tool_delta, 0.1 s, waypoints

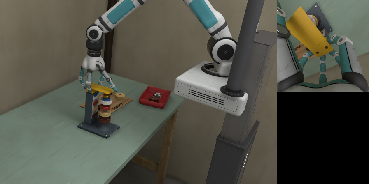R -143 585 1313, 0 100 -1, -89 1 45, 100, tips 0 -123 124, 33 -11 148, 15 21 148, -15 21 147, -34 -11 148. Camera 789, 5 41 91, 99 -12 0

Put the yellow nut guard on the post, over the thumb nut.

R500500506499499501485t500499499i484504494m498495498r502496499l518504493
